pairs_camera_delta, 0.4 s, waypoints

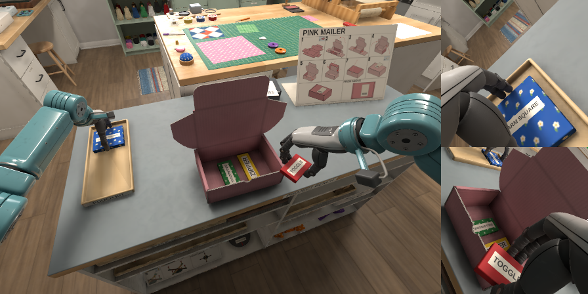R 180 42 470, -4 64 77, -71 -56 43, 40, tips 16 16 125, 21 71 125, 4 71 126. L -403 -38 704, 2 70 71, 35 66 -66, 96, tips 15 16 120, 21 -110 122, 4 -111 123. Base. Head 0 48. Camera 1330, 0 -67 -74

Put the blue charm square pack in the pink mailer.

R: position x=+0 y=+0 z=+0 grip=-15 thumb thumb_x=+1 thumb_y=+12 thumb_z=-1 index index_x=+0 index_y=-7 index_z=-1 middle middle_x=+0 middle_y=-5 middle_z=-1 | L: position x=-3 y=-6 z=+0 rotation rx=+3.2 ry=-0.8 rz=+0.7 thumb thumb_x=+0 thumb_y=+0 thumb_z=+0 index index_x=+0 index_y=+0 index_z=+0 middle middle_x=+0 middle_y=+1 middle_z=+0 | base forward=+0 left=+0 turn_left=+0.0
